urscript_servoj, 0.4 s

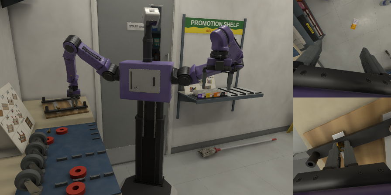R joints 146 36 -91 126 77 -45 11, 13 -570 55, 0 0 -100, 51 -86 0, 14. L joints 151 68 55 97 58 142 151, 437 392 357, 0 0 -100, 0 100 0, 94. Torso joints 778. Base. Camera 1355 276 550, -94 -20 -27, -21 98 2
servoj([2.5440, 0.6199, -1.5938, 2.2063, 1.3461, -0.7937, 0.1865]) # right
rq_move(216) # right
servoj([2.6441, 1.1906, 0.9532, 1.7011, 1.0084, 2.4836, 2.6341]) # left
rq_move(0) # left
set_torso([0.778])
set_base([0.000, 0.000, 0.0000])

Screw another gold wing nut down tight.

servoj([2.5431, 0.6220, -1.5918, 2.2064, 1.3493, -0.7919, 0.2017]) # right
rq_move(127) # right
set_base([0.000, 0.000, -0.0004])
